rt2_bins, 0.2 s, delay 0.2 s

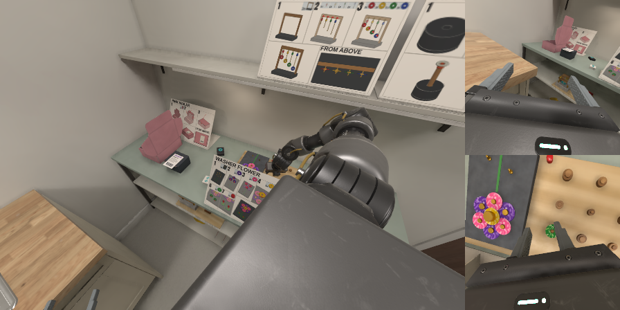R 322 -656 88, 28 -29 -92, -76 -65 -3, 45. L 489 256 162, 81 -58 -7, -58 -81 -5, 110. Base. Head -48 45. Camera 104 -61 823, 47 -53 -71, -74 -67 0

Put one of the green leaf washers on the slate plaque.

0 124 127 118 127 129 132 150 128 128 128 128 128 128 0 128 128 128 128 128
